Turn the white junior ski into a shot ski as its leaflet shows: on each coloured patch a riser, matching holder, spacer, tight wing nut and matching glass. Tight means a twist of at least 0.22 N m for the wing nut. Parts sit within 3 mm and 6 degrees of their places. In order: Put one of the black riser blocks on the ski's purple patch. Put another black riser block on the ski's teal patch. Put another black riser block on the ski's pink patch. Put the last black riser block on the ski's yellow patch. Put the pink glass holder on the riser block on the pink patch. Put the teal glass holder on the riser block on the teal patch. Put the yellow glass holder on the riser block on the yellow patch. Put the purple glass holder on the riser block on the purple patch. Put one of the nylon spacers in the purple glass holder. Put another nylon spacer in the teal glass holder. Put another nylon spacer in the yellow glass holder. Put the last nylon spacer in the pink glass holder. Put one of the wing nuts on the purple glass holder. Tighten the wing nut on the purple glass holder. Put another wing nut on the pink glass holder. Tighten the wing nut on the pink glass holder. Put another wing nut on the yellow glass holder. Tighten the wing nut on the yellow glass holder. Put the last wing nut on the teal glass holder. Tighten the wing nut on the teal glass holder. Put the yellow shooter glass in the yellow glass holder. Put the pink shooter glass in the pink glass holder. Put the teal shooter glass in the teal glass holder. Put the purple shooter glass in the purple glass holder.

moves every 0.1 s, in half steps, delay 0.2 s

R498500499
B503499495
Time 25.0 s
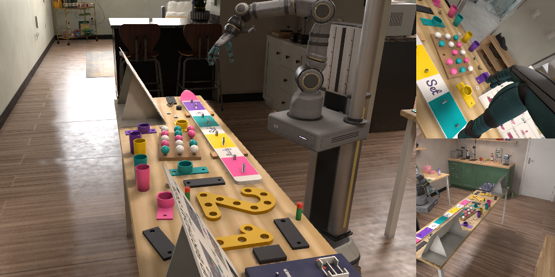C521 R515582669500600500416500446080t513490603i518589604m503590605e610530662

B511497482
B523493463
B533490447
B539487436
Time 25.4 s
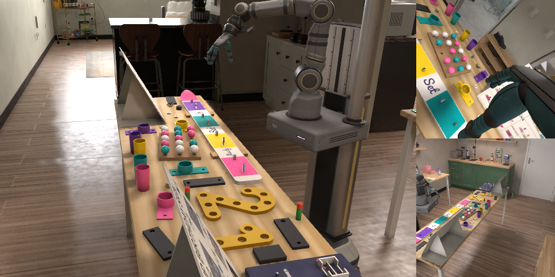C521 R513582672500600500414500449080t513490603i518589604m503590605e608530662

B542486431
B541486432
B536488440
B528491453
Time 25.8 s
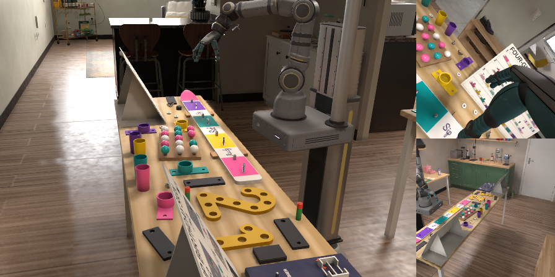C521 R499582686500600500406500465080t513490603i518589604m503590605e592530660

B517494471
hold
hold
hold
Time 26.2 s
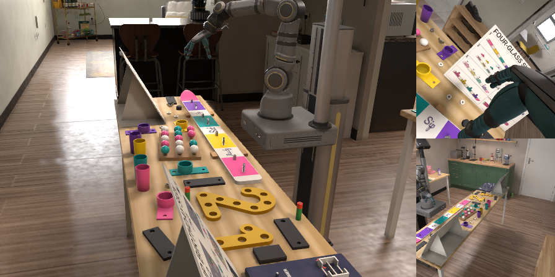C521 R491583697500600500403500476080t513490603i518589604m503590605e579530660

hold
hold
hold
hold
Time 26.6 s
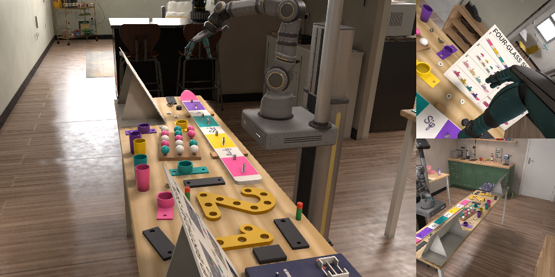C521 R491582697500600500403500475080t513490603i518589604m503590605e579530660

R498508500e500508500
R498524500e500524500
R498544500e500542500
R498560500e500554500
R498568500e500558500
R498564500e500558500
